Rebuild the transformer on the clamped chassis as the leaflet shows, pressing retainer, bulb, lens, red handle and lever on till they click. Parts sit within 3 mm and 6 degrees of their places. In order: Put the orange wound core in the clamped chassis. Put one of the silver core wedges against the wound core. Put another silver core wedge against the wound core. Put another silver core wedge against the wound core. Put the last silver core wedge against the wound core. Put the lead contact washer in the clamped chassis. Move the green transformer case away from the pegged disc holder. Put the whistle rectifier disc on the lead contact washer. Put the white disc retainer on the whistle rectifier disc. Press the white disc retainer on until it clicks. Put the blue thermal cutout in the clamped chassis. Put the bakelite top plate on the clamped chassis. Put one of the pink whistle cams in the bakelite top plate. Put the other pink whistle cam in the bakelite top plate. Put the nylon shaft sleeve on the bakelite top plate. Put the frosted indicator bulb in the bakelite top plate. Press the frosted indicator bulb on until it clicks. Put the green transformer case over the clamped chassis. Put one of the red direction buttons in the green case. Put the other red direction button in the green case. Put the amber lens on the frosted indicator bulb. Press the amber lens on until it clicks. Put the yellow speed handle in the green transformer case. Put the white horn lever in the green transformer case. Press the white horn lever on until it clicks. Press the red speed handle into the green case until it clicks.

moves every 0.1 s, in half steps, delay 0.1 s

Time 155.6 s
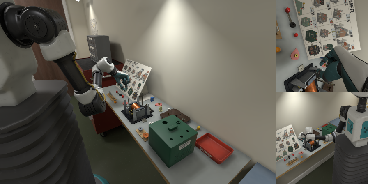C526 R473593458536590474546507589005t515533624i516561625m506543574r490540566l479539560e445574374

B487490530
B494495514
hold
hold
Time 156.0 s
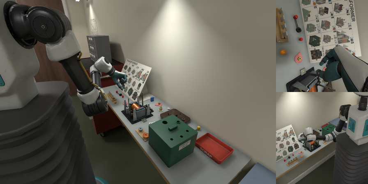C526 R469593460538590477539507592005t515533624i516561625m506543574r490540566l479539560e447574375

hold
hold
hold
R490504507502506503500
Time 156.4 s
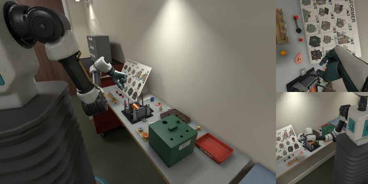C526 R469593461538589477539507592005t515533624i516561625m506543574r490540566l479539560e448574375

R475512520506516505500
R456526541509528509500
R443538555513540511500
R433544565516548513500
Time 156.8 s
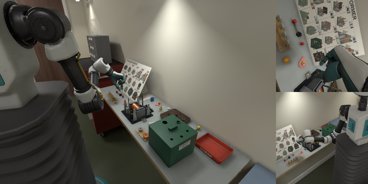C526 R461599467529593476555505584005t515533624i516561625m506543574r490540566l479539560e438574382

R430546567519550513500
R432546563521548512500
R437544557520544511500
R450532543516536508500
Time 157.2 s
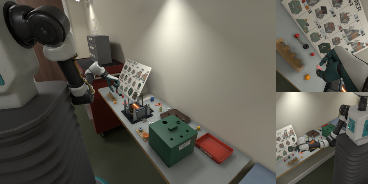C526 R449608479515597480577501564005t515533624i516561625m506543574r490540566l479539560e427571392

R466520529511524505500
R483508514507512503500
hold
hold
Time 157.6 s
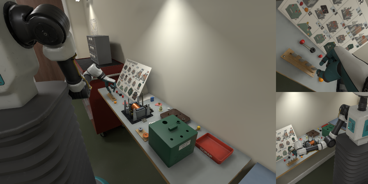C526 R443612485509598485586500551005t515533624i516561625m506543574r490540566l479539560e421567399

hold
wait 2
R499496496
hold
hold
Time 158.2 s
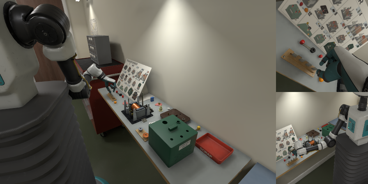C526 R443612485509599485586500552005t515533624i516561625m506543574r490540566l479539560e421568399

R499496498
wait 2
R500504497
R502512496
R503524493
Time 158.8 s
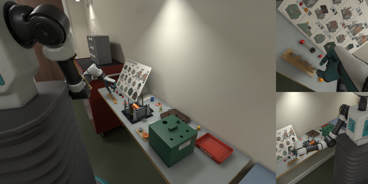C526 R443612485509599485586500552005t515533624i516561625m506543574r490540566l479539560e421568399

R501528494t500504500i500496500
R499526496
R499516498t500504500i501495500
R499508498t500504500i501495500
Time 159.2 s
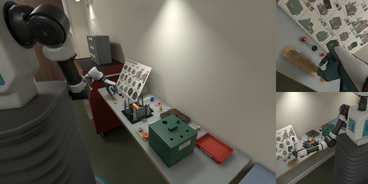C526 R444619484509598485586500552000t515536624i516558625m506543574r490540566l479539560e422568398

hold
Rt499504500i500495500
Rt500501500i500498500
Rt501505498i501494497m500500499r500500499l500500499
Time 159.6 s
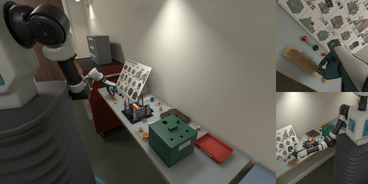C526 R444619484509599485586500552000t515539625i516554626m506543574r490540566l479539560e422568398

R499496498t501507497i501491496m500500497r500500497l501500497
R499490498t501508497i501493496
R499482498t501509497i502491497m500500497r500500497l501500497
R499470498m500500497r500500497
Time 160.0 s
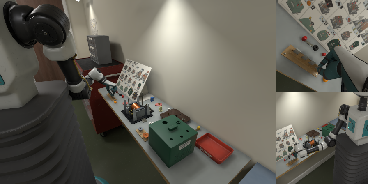C526 R444619484509598485586500552000t515539624i516553625m506544572r490540564l479539557e422568398

R498462497m500500497r500500497l500500498
R498464497m500500497r500500497l500500498
R498476497
R499486498t501508498m500500497r500501497l500501498
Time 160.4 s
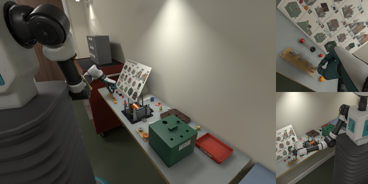C526 R444613484509599485586500552000t515540624i517553626m506544567r490540560l479539554e422568398

hold
Rm500500497l500501498
Rm500501498r499501499
R499496498
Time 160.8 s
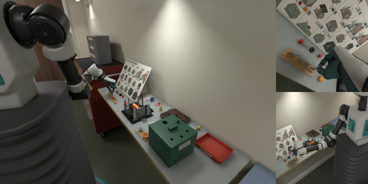C526 R444612484509599485586500552000t515540624i517553626m506544564r490541557l479541552e422568398

R504494492
R514488482m500501499r500501499l500501499
R529480465500502497500
R547472445502504496500
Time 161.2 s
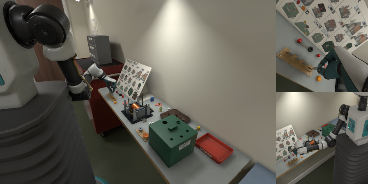C526 R446611482509598485586500552000t515540624i517553626m506545563r490542556l478541551e423569397

R559466428502506496500
R569460421502506496500
R569460421501506494500
R570460419501506494500
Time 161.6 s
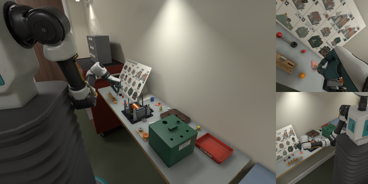C526 R460603466512598487588496548000t515540624i517553626m506545563r490542556l478542551e435574383

R567466418499506496500
R567476418499506496500
R561492417501506494500
R557508418502508496500
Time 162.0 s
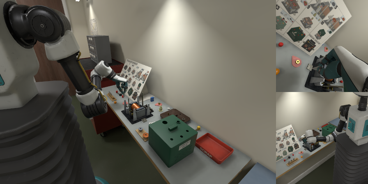C526 R474599450514598487589493544000t515540624i517553626m506545563r490542556l478542551e452574368

R545516429500506497500
R533514447500504497500
R516508471
R505502489499502498500
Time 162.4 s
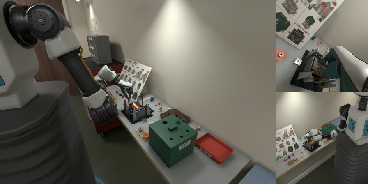C526 R482602438515598488591491541000t515540624i517553626m506545563r490542556l478542551e464570356

hold
hold
Rt502508498r500501500
hold
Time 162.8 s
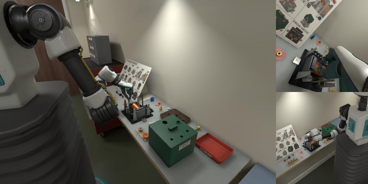C526 R482602438516598487591491541000t515540624i517553626m506545563r490542556l478542551e464570356

hold
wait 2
R497498502
hold
R498498501
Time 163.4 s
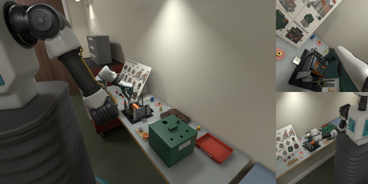C526 R482602438516598487591491541000t516540624i517553626m506545563r490543556l478542551e464571356

hold
hold
R497502500502498499500
R494506499502498496500
R494510499502498496500
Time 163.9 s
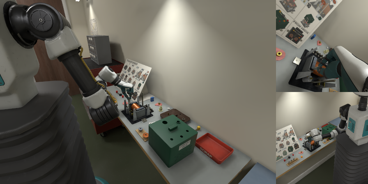C526 R482603438516598488590490542000t516540624i517553626m506545563r490543556l478542551e464570356

R497510500
R500510500502500499500
R500510500
R498510501500500500500
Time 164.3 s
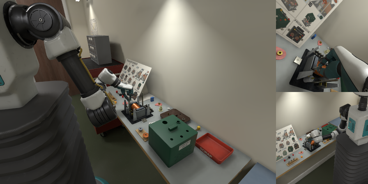C526 R482605438518598489590489542000t516540624i517553626m506545563r490543556l478542551e462571354

R498510501498500501500
R498510501498500504500
R498510501
R500508503500500503500
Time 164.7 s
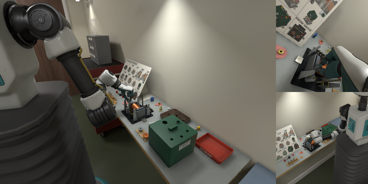C526 R482608438516598488590490542000t516540624i517553626m506545563r490543556l478542551e461571354

R498510501498500501500
R498510501498500501500t503508497
R497508500
R498504501
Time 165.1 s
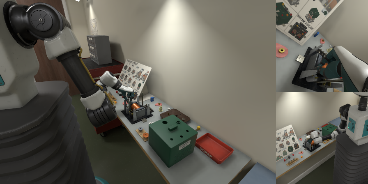C526 R482611438515598487590492542000t516540624i517553626m506545563r490543556l478542551e461571354

R498498501
hold
hold
hold
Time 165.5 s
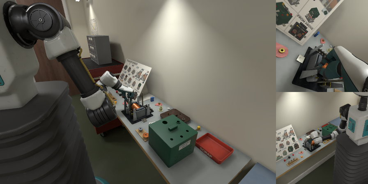C526 R482611438515598487590492542000t516540624i517553626m506545563r490543556l478542551e462571354

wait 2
R497496500t501506498i500493498
R497494500t501502499i500498499
R498492501t500499500i500501500
Rt500497500i500503500
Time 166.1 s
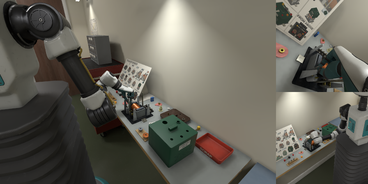C526 R482610438515598487590492542000t516539624i517554626m506545563r490543556l478542551e462571354

R498490501t500495500i500505500
R497482502t500494500i499506499m500498504r500499502l500499504
R495464503t499497500i499504500m500497505r500498506l500499503
R490450510i499502500m500499505r500499504l501498505
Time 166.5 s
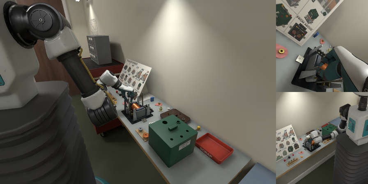C526 R482608439515598487590492542003t516534624i516559625m506544565r490542558l478541553e463571355

R475446527498498501500m500500503l500500503
R459450549498496501500t500499500i500501500m500500502r500500502l500501503
R442468571497496502500m500500502l500500502
R433492582497496502500m500500502r500500502
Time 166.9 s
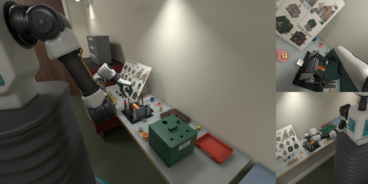C526 R477598445514598487590493543004t515533624i516561626m506543569r490541562l478541557e454574366

R428510588496496501500i499500500m500500502r500500502
R428522588496494501500m500500502r500500502l501500501
R428528585497494502500m500500502r500500502
R430532584498494504500m500500502
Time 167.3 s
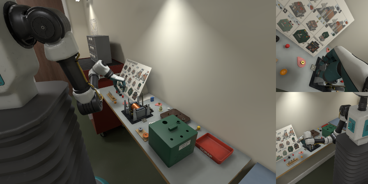C526 R462601463514598484588495547005t515533624i515562626m506543572r490541564l479540558e435574383

R431530583497494502500m500500502r500499501l500499501
R431530583498494501500m500501502r500499501
R430528581500496503500
R436526575500496503500
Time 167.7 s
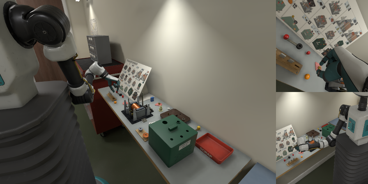C526 R449608480513597482587498550005t515533624i515561626m506543574r490540566l478539559e423568398

R452518556500496503500
R468512538
R484504516
R495500503500500500500
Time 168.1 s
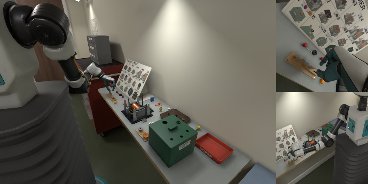C526 R440612490512597481586500552005t515533624i515561626m506544575r490540566l478539560e418563406

hold
hold
R499496498
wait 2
R499496496
hold
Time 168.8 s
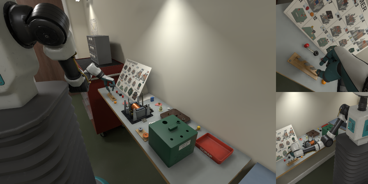C526 R440612491512597481586500552005t515533624i515561626m506544575r490540566l478539560e418562407

hold
hold
R499502498
R499512498
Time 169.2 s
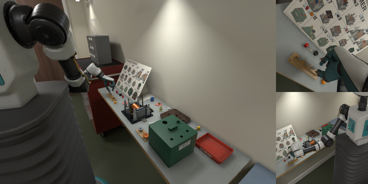C526 R440612491512597481586500552005t515533624i515561626m506544575r490540566l478539560e418562407

R499524498
R498530497t500504500i501494500
R498524497
R498516497t500504500i501494500
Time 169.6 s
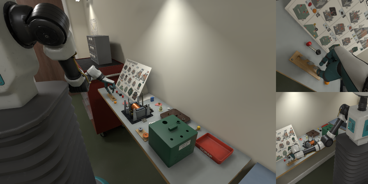C526 R440618491512597480586500552002t515534624i516558626m506544575r490540566l478539560e418562407

R499506498t500504500i501494499
Rt500504500
Rt500504500i500497500
Rt500503499i500496499m500500499
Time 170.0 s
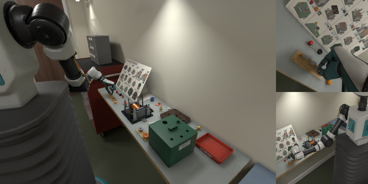C526 R440619491512597481586500552000t515538625i517554626m506544575r490540566l478539560e418562407

Rt500506497i501491496m500500497r500500497l501501498
Rt501507497
R499490498t501509497i502491497m500500497r500500497l501500497
R498482497m500500497r500500497l500500498
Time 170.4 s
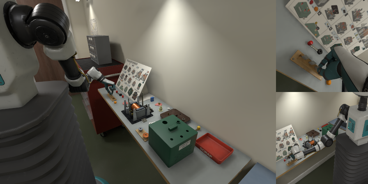C526 R440619491512597480586500552000t515539624i517552625m506544571r490540563l479540557e418562407

R498470497m500500497r500500497l500500498
R498462497i501491497m500500497r500500497l500500498
R499464498
R499474498m500500497r500501497l500501498
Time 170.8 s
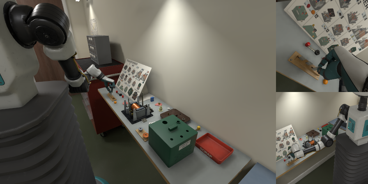C526 R440613491512597481586500552000t515539624i517552626m506544568r490540560l479540555e418562407

R499486498
Rm500500497l500501498
Rm500500497r499501498l500501498
hold
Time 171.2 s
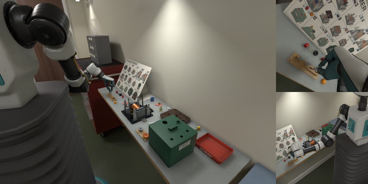C526 R440612491512597481586500552000t515539624i517552626m506544564r490541557l478541552e418562407

hold
R509492489m500501499r500502499
R524490478502502499500
R546484458503504498500
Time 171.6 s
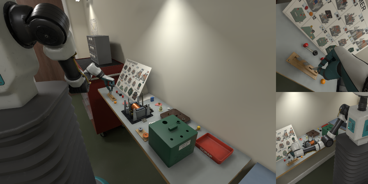C526 R442611489512597481586500551000t515539624i517552626m506545562r490543556l478542551e419564405

R564480442503504498500
R577476433502504496500
R581476430502504496500
R579476429504506495500
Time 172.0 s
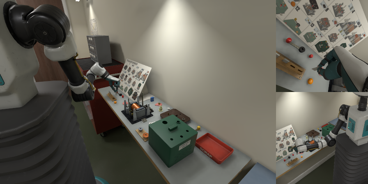C526 R454608479513598482587497549000t515539624i517552626m506545562r490543556l478542551e427569396

R581476428504506495500
R579476429501506494500
R579476432501506494500
R581476430502504496500
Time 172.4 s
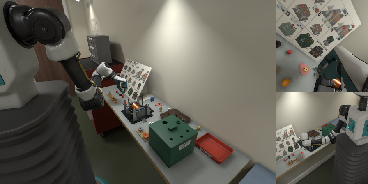C526 R471604465516597484589493546000t515539624i517552626m506545562r490543556l478542551e442573383

R581478430502504496500
R577488433502504496500
R570498440502504496500
R554504455
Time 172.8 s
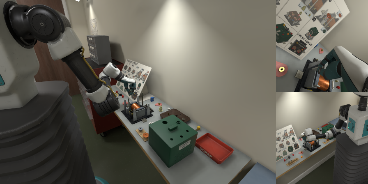C526 R489601450518597486590490543000t515539624i517552626m506545562r490543556l478542551e467569366

R535504470
R515502487t502508498
hold
hold
